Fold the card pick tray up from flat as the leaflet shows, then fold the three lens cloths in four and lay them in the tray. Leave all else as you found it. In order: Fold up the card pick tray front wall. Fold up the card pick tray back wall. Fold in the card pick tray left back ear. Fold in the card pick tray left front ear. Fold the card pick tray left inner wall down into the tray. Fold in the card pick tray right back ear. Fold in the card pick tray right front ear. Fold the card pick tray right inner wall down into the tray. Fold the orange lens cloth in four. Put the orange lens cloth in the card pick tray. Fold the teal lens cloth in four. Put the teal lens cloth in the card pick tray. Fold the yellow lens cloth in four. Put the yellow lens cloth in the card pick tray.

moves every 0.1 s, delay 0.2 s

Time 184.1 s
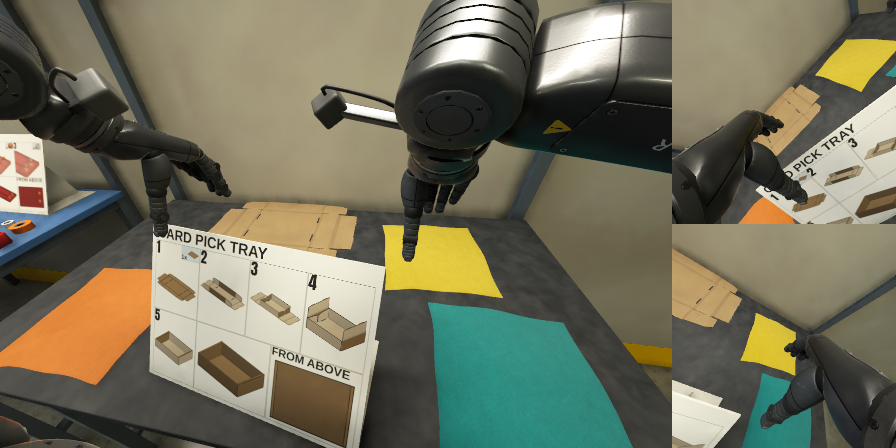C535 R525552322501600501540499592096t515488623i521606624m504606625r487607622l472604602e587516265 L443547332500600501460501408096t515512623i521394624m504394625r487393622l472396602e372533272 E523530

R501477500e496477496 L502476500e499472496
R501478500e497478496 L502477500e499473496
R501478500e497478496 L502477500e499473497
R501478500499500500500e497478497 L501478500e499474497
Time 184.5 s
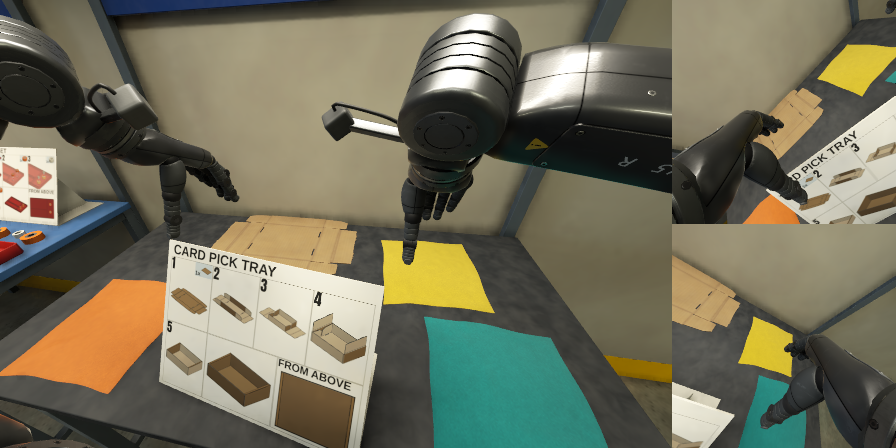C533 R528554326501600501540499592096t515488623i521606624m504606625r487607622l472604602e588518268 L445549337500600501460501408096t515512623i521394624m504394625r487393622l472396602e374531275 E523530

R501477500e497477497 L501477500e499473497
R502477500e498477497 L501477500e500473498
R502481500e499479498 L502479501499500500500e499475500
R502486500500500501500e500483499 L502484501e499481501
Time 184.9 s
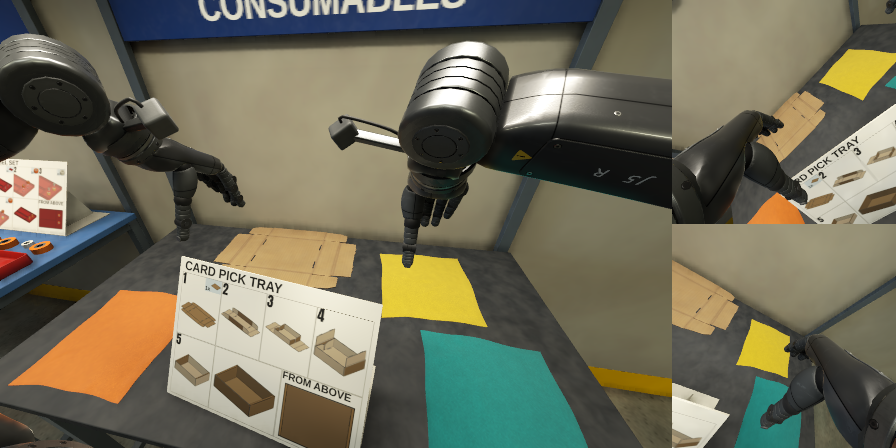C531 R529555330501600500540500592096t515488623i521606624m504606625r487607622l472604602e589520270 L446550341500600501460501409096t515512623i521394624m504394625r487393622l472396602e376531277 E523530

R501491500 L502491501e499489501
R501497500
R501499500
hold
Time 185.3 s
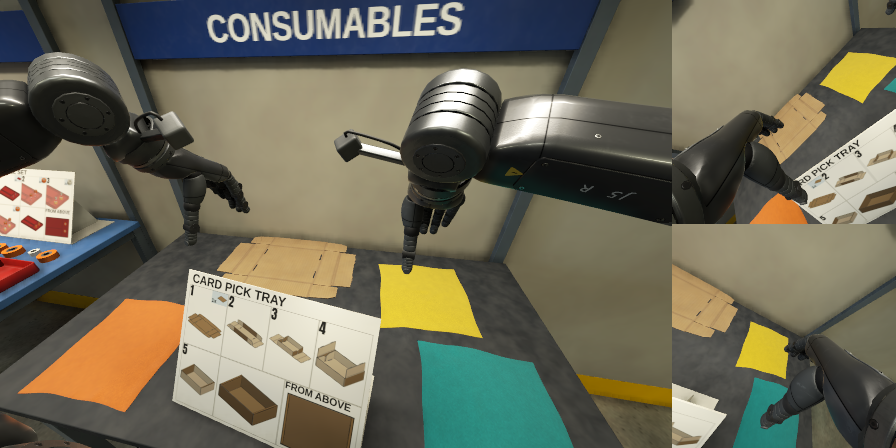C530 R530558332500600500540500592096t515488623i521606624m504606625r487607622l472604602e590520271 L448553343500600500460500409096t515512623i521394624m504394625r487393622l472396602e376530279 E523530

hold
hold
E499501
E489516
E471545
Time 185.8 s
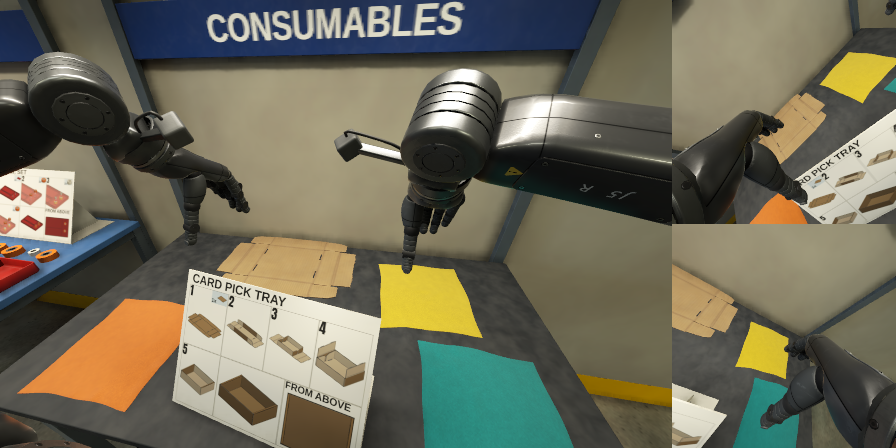C531 R530558332500600500540500592096t515488623i521606624m504606625r487607622l472604602e590520271 L448553343500600500460500409096t515512623i521394624m504394625r487393622l472396602e377530279 E523530

E449579
E433604
E427612
E435600
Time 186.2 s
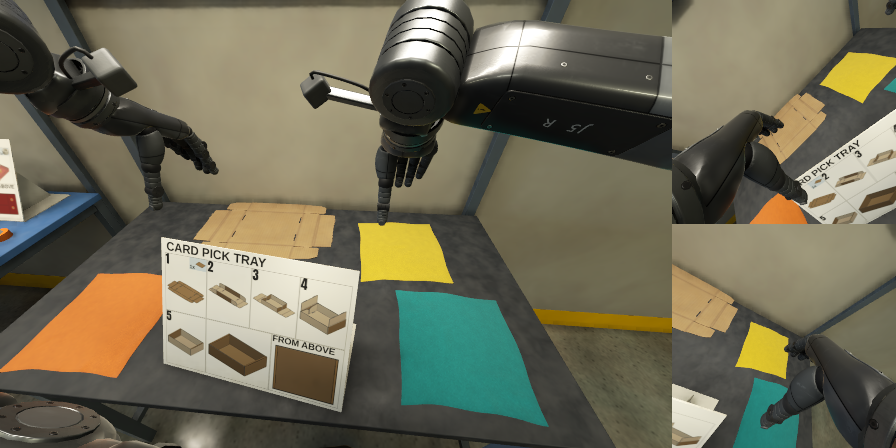C542 R516554338500600500528500596096t515488623i521606624m504606625r487607622l472604602e583516284 L433549337500600500472500404096t515512623i521394624m504394625r487393622l472396602e371525264 E516541

E455570
hold
hold
hold
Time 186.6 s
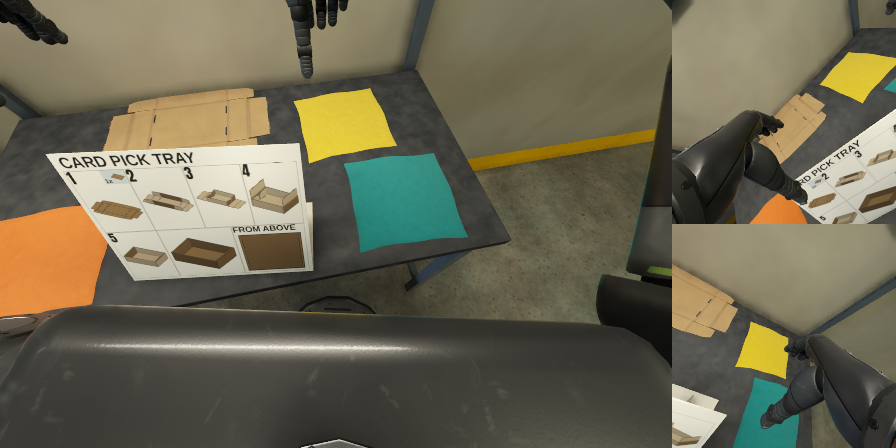C565 R488547344500600500502500600096t515488623i521606624m504606625r487607622l472604602e567509310 L407542322500600500498500400096t515512623i521394624m504394625r487393622l472396602e367519236 E501564

hold
hold
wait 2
B501503502
B503511506
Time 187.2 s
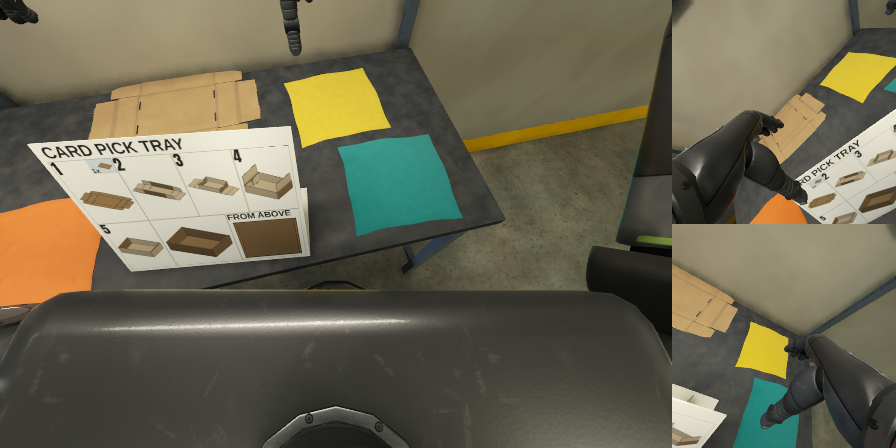C567 R486547345500600500500500600096t515488623i521606624m504606625r487607622l472604602e565509312 L406541321500600500500500400096t515512623i521394624m504394625r487393622l472396602e367518234 E500566

B506521511
B508531516
B510540521
B512547524
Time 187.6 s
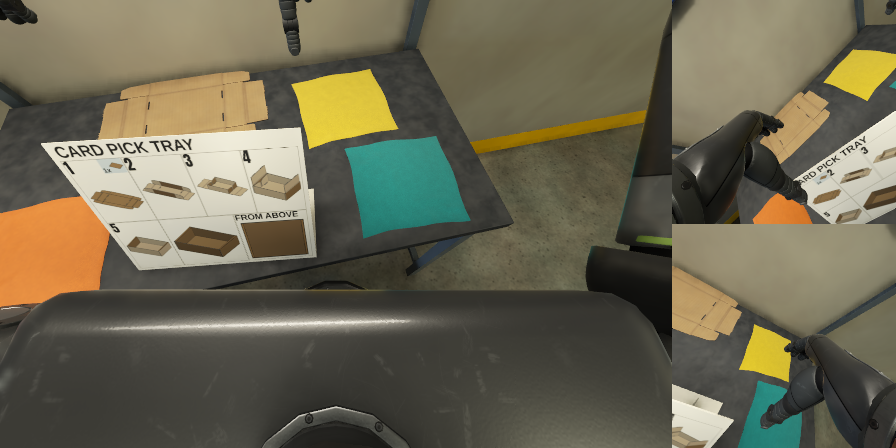C567 R485547345499600500500500600096t515488623i521606624m504606625r487607622l472604602e565509312 L405541321500600500500500400096t515512623i521394624m504394625r487393622l472396602e366518234 E500566

B514553527
B514555529
B514557530
B514556529
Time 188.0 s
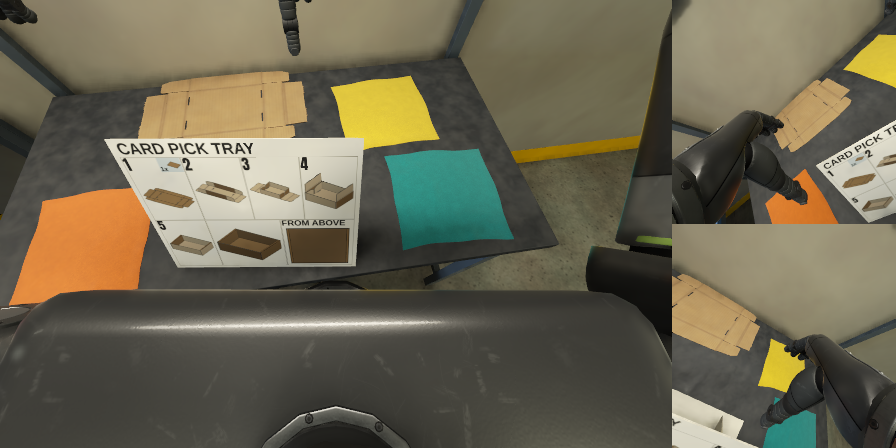C567 R485547345500600500500500600096t515488623i521606624m504606625r487607622l472604602e568509311 L405541321500600500500500400096t515512623i521394624m504394625r487393622l472396602e369518234 E500566

B514553528
B512548526
B511541522
B509533517
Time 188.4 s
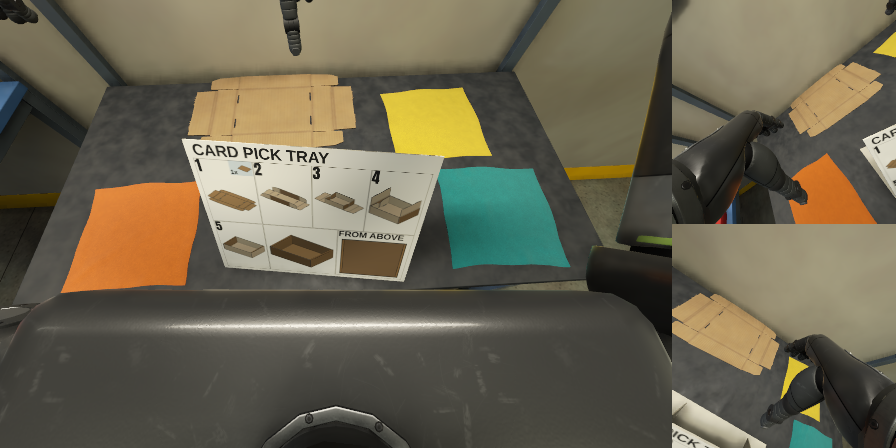C567 R486547345500600500500500600096t515488623i521606624m504606625r487607622l472604602e569509311 L406542321501600500500500400096t515512623i521394624m504394625r487393622l472396602e370518234 E500566

B507524513
B504514508
hold
hold
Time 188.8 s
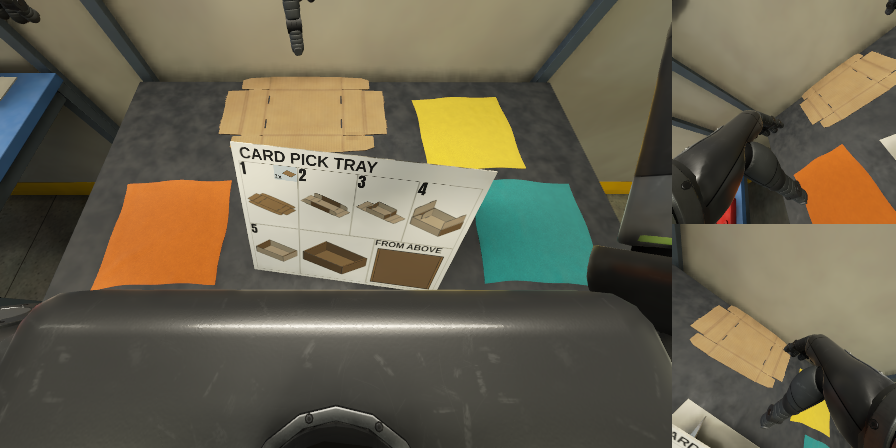C567 R487547345500600500500500600096t515488623i521606624m504606625r487607622l472604602e568509311 L407542321501600500500500400096t515512623i521394624m504394625r487393622l472396602e369517233 E500566

hold
hold
hold
hold
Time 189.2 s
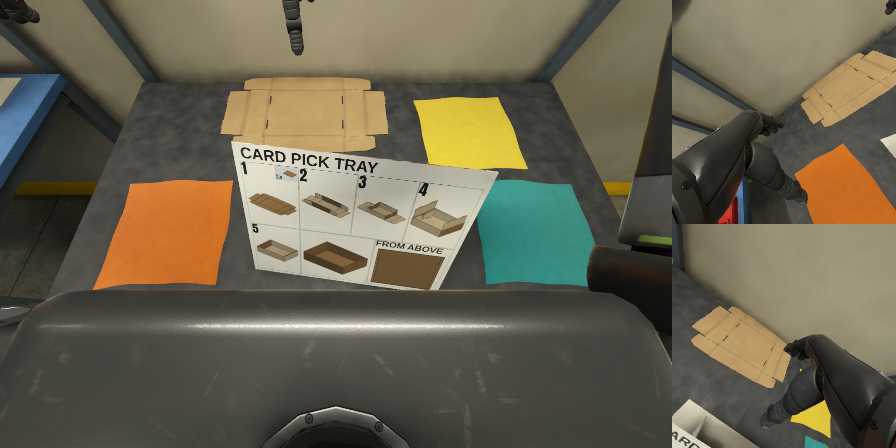C567 R486547345500600500500500600096t515488623i521606624m504606625r487607622l472604602e565509312 L406541321500600500500500400096t515512623i521394624m504394625r487393622l472396602e366518234 E500566

hold
hold
hold
hold
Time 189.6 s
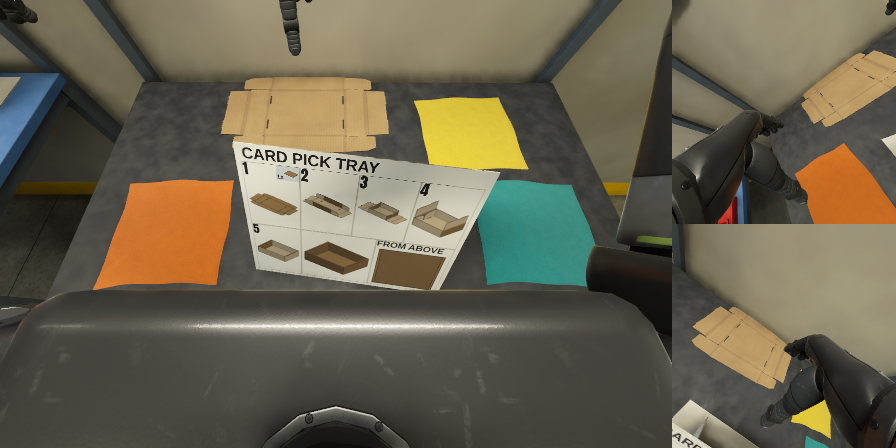C567 R486547345500600500500500600096t515488623i521606624m504606625r487607622l472604602e565509312 L406541321501600500500500400096t515512623i521394624m504394625r487393622l472396602e367518233 E500566

hold
hold
Li499500500m500513500r500505501
Li496500500m500539491r500528499l501515506
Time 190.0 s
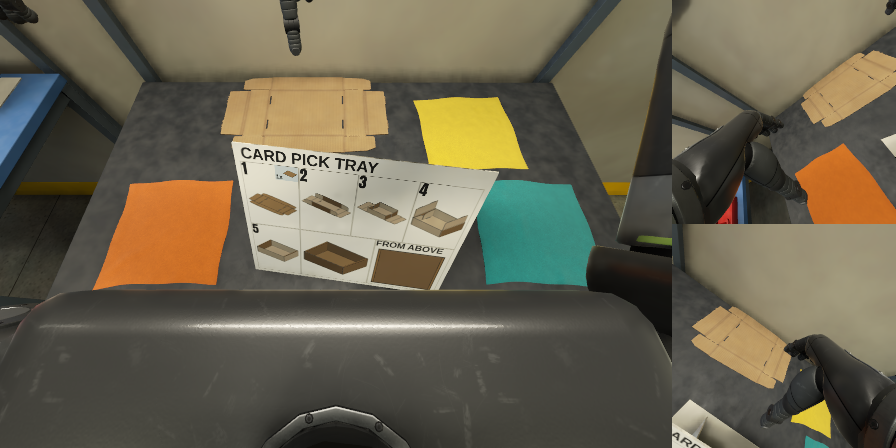C567 R486547345500600500500500600096t515488623i521606624m504606625r487607622l472604602e565509312 L406541321500600500500500400096t515512623i521394624m504394625r487393622l472396602e367518234 E500566

Li495500500m501556468r501560478l505546502
Li495500500m502546454r502559452l507563478
Lm502523460r504534448l506547454
Lm501506479l504519457
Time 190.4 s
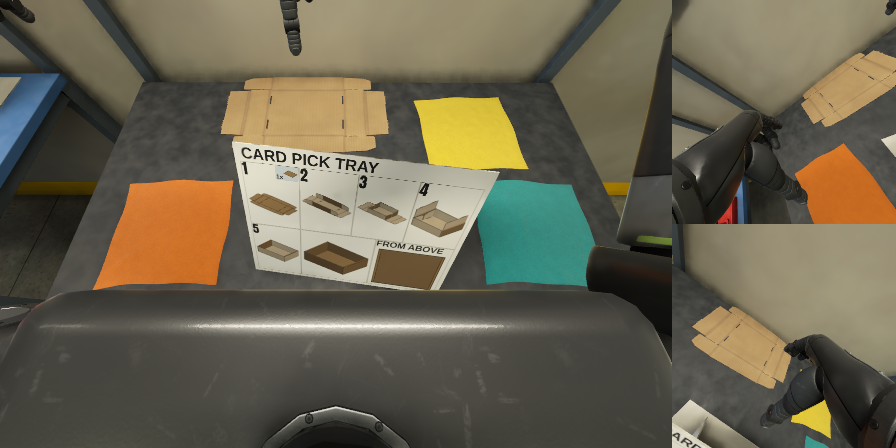C567 R486547345500600500500500600096t515488623i521606624m504606625r487607622l472604602e565509312 L406541321500600500500500400078t515512623i517395624m505444605r486441611l474428608e367518234 E500566

Li500499500r500500488l500500479
Lr500500497l500498495
Ll501500498
Lr500500499l501500498
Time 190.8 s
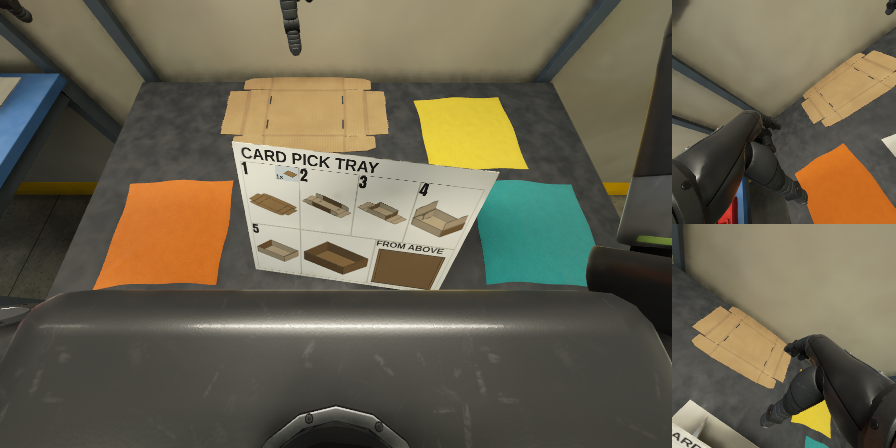C567 R486547345500600500500500600096t515488623i521606624m504606625r487607622l472604602e565509312 L406541321500600500500500400072t515512623i515394624m506456575r490460567l478461562e367518234 E500566

R501500499499500501500
R500502497497500502500
R498505495495500504500e501501500
R497507493493501505500e502501500
R495509490490501507500e504501500
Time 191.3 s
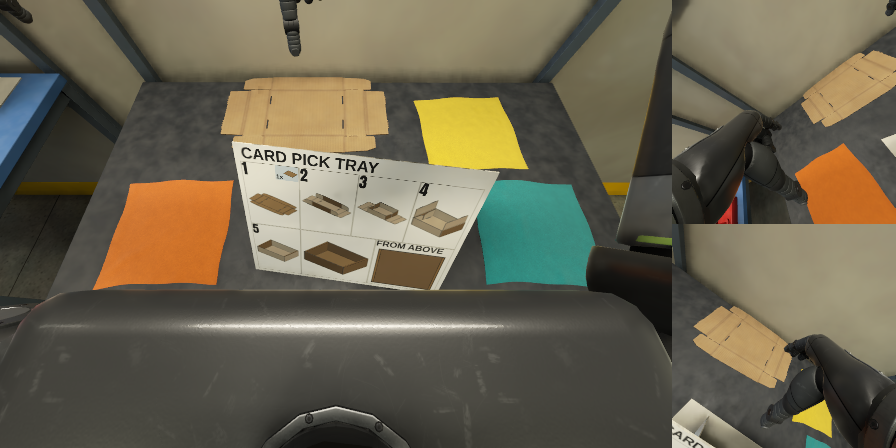C567 R486547344499600498500502600096t515488623i521606624m504606625r487607622l472604602e565509312 L406541321500600500500500400071t515512623i515395624m506456575r490460566l479461560e367518234 E500566

R494510487487502509500e504504502
R492511485484502511500e505505502
R490511482482503513500e506506502
R488510480480504515500e507507502
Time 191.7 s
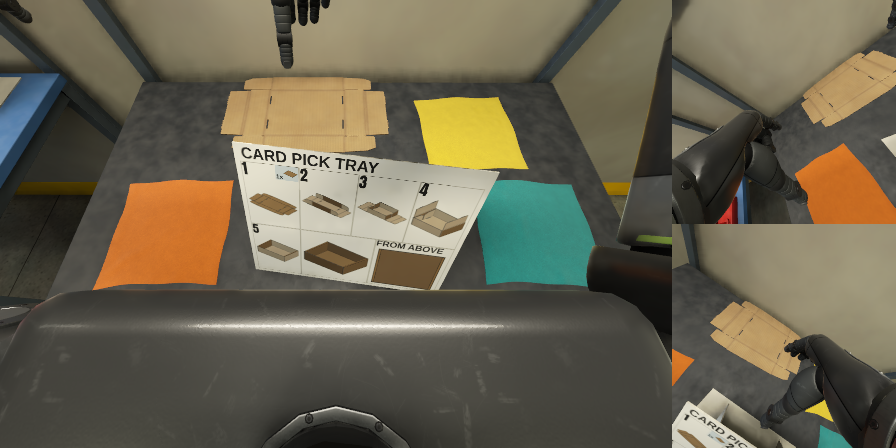C567 R483551340490599486500514599096t515488623i521606624m504606625r487607622l472604602e567510313 L406541321500600500500500400071t515512623i515395624m506456575r490460566l479461560e367518234 E500566

R487507477477506516500e507507502
R486503476474508517500e510507501
R484498476471510519500e511508501
R483493477469512520500e511510502
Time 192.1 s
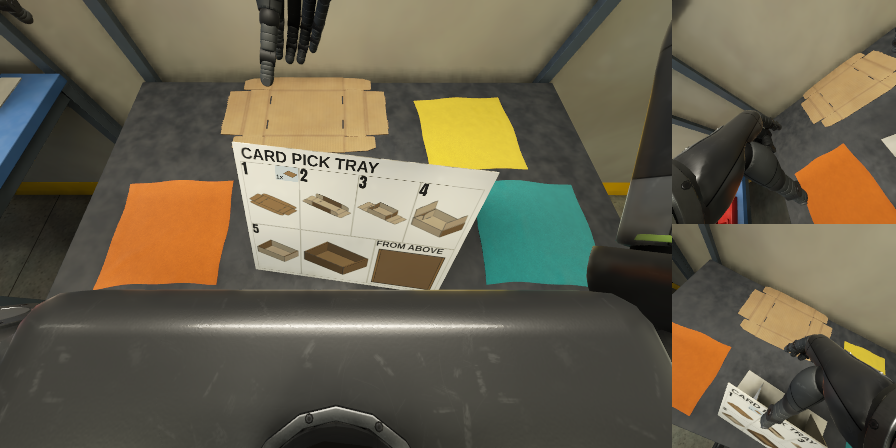C567 R477554332471588463501539592096t515488623i521606624m504606625r487607622l472604602e569512313 L406541321500600500500500400071t515512623i515395624m506456575r490460566l479461560e367518234 E500566

R483487480467514521500e510510502
R483481484465516521500e512510501
R483475490463518522500e512511501
R485469497461521522500e513512501
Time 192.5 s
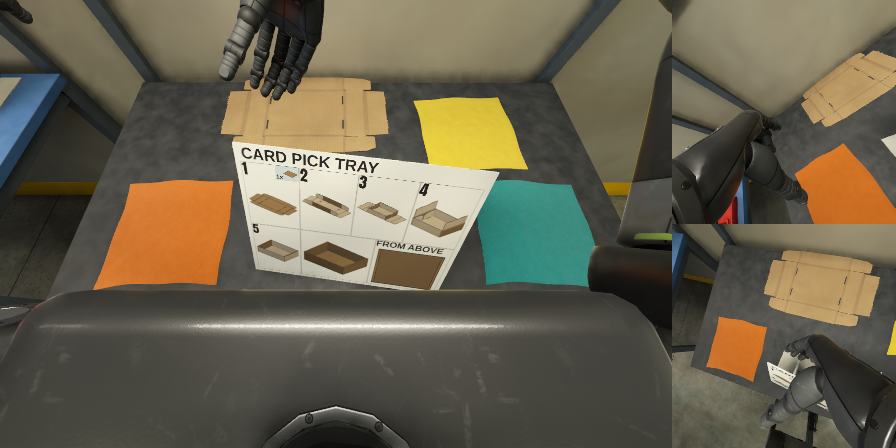C567 R469551322444557439499572569096t515488623i521606624m504606625r487607622l472604602e574516314 L406541321500600500500500400071t515512623i515395624m506456575r490460566l479461560e367518234 E500566

R487464506458523521500e513513501
R492463517456524520500e514513500
R496463529454526520500e514514500
R502466539453527519500e515514499
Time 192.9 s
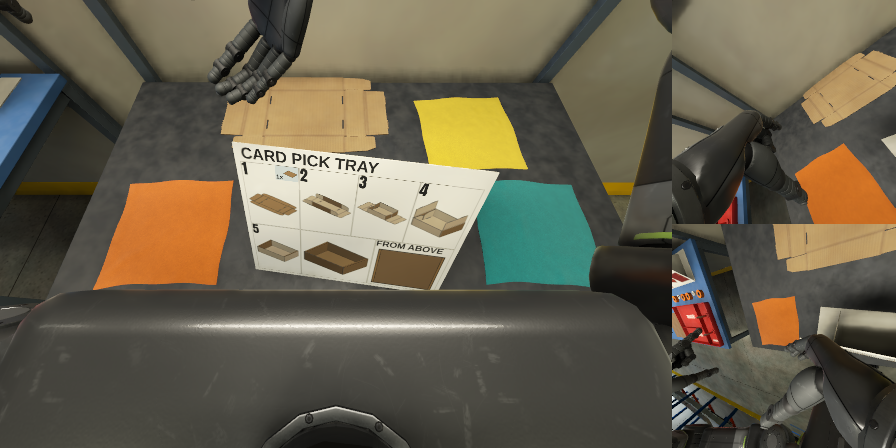C567 R462539320419506442487596527096t515488623i521606624m504606625r487607622l472604602e579520314 L406541321500600500500500400071t515512623i515395624m506456575r490460566l479461560e367518234 E500566

R508471548451528518500e514514499
R514479557450528517500e514513498
R521488564449528516500e514514498
R527498567448528515500e513514498
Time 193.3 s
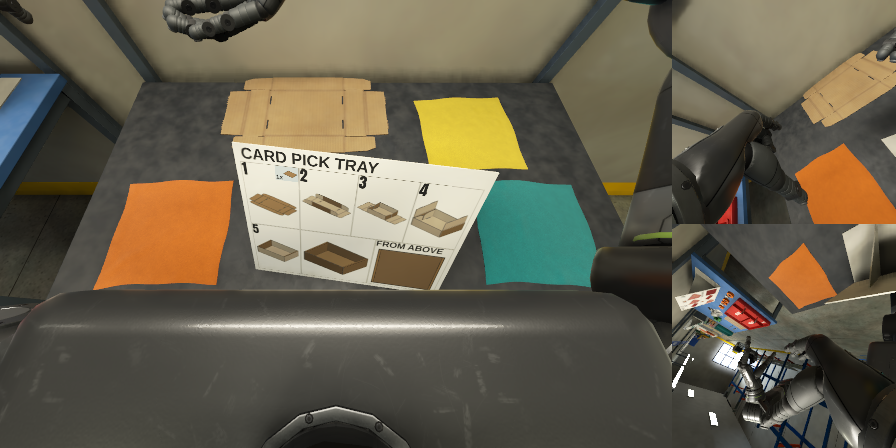C567 R461524335410459486464590475096t515488623i521606624m504606625r487607622l472604602e584525314 L406541321500600500500500400071t515512623i515395624m506456575r490460566l479461560e366518234 E500566

R533510568447528514500e514514497
R538521565448527513500e514513496
R542532561448526513500e513512496
R544542554448525512500
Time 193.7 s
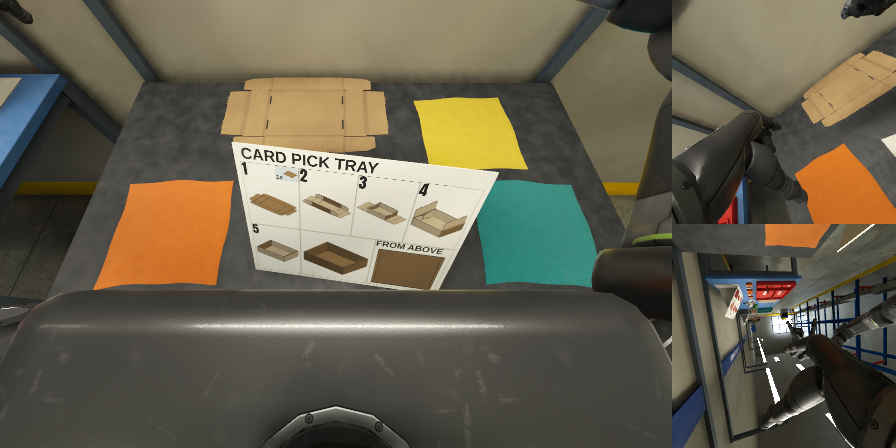C567 R470522363426455550433550445096t515488623i521606624m504606625r487607622l472604602e590530312 L406541321500600500500500400071t515512623i515395624m506456575r490460566l479461560e366518234 E500566

R544549544449524512500
R545556535450523511500
R543558525452521511500
R541558516454520510500e512507494
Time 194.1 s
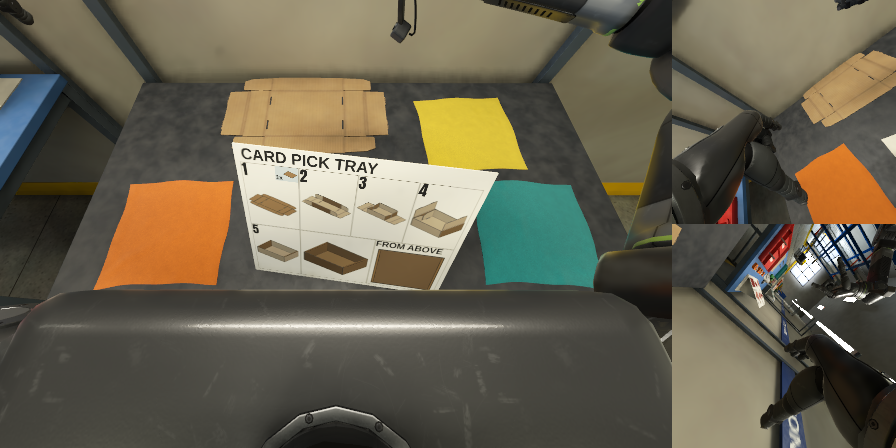C567 R487539386454496589411500454096t515488623i521606624m504606625r487607622l472604602e595535311 L406542321500600500500500400071t515512623i515395624m506456575r490460566l479461560e366519234 E500566

R538557507456519509500e510510495
R534555499458517509500e511510494
R530549492461515509500e509509495
R527547488463514508500
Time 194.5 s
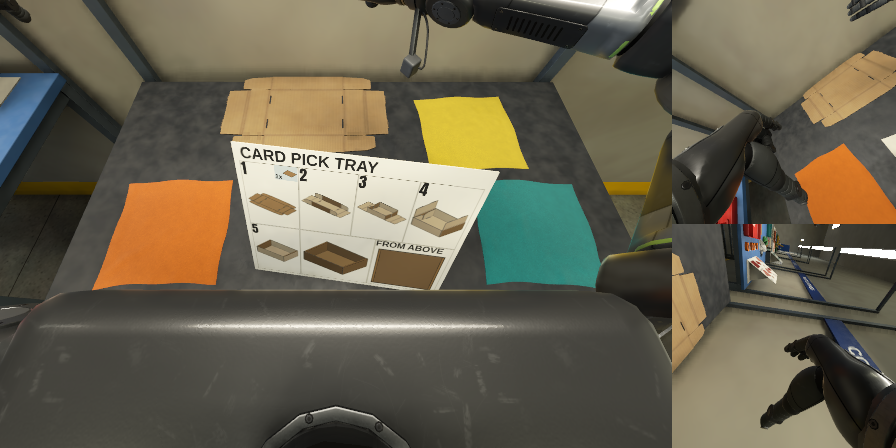C567 R504563394476548585405469491096t515488623i521606624m504606625r487607622l472604602e599538308 L405541321500600500500500400071t515512623i515395624m506456575r490460566l479461560e366518233 E500566

R523541484466512507500
R519536483469511506500
R516530482472510506500e506504496
R512524482476508505500e504501497
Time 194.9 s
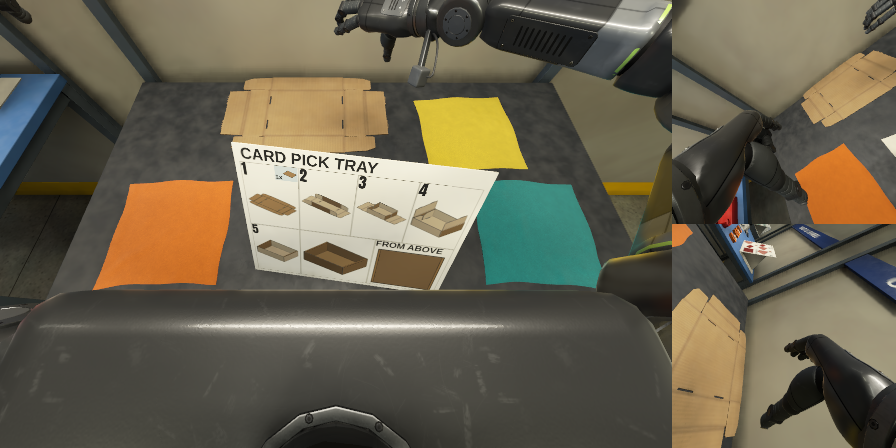C567 R514583389482581556411463526096t515488623i521606624m504606625r487607622l472604602e603542306 L405541321500600500500500400071t515512623i515395624m506456575r490460566l479461560e366519233 E500566

R510519483480507504500e504501497
R508514486483505504500e504503497
R506512488487504503500e503503498
R505507492491503502500e501500499
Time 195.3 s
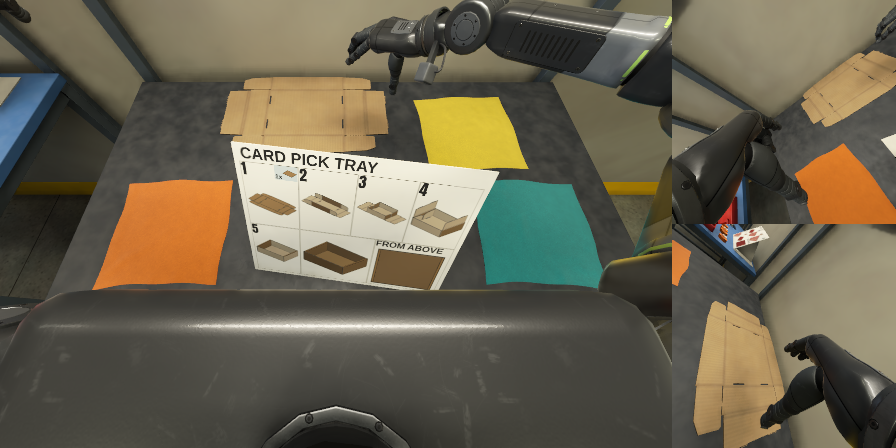C567 R519594381481594528418469547096t515488623i521606624m504606625r487607622l472604602e605543305 L405541321500600500500500400071t515512623i515395624m506456575r490460566l479461560e366518233 E500566

R503503495495502501500
R502502498497501501500
hold
hold
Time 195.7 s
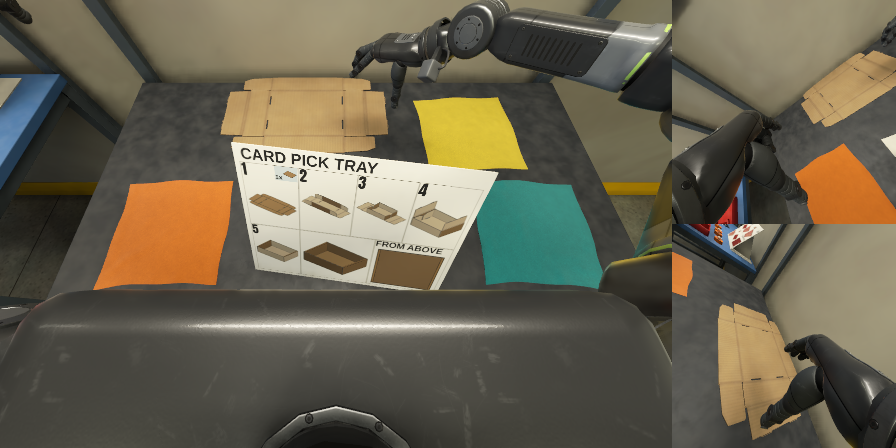C567 R520598377479596516421474555096t515488623i521606624m504606625r487607622l472604602e605544304 L405542321500600500500500400071t515512623i515395624m506456575r490460566l479461560e366519234 E500566

hold
hold
R501498499
hold
R502498499
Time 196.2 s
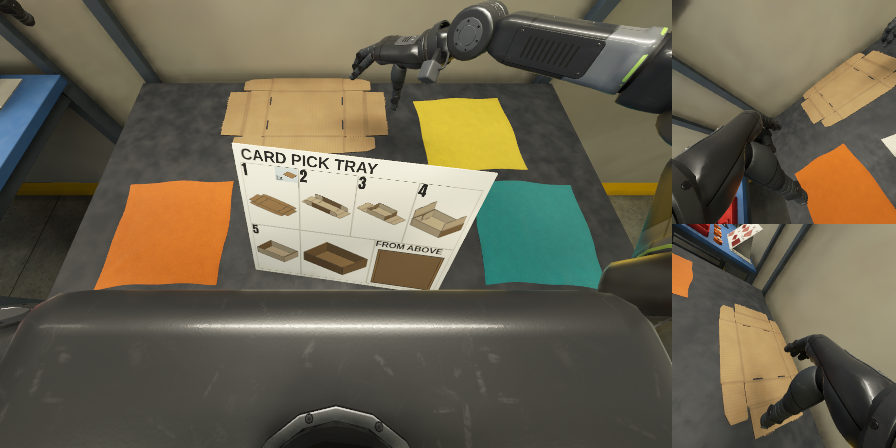C567 R520599377479597515421474556096t515488623i521606624m504606625r487607622l472604602e605545304 L405542321500600500500500400071t515512623i515395624m506456575r490460566l479461560e366519234 E500566

hold
hold
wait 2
L499500501500500499500
L497503503500500498500
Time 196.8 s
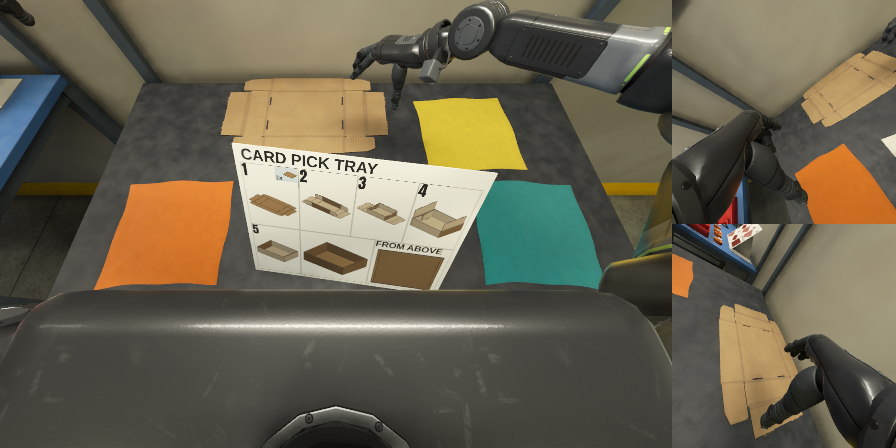C567 R521599377479597515421474556096t515488623i521606624m504606625r487607622l472604602e606545304 L405542321500600500500500400071t515512623i515395624m506456575r490460566l479461560e366519234 E500566

L493507506501500497500e497512501
L490510509501500495500e495516501
L488514512502500494500e494521503
L487519515502500493500e492527505
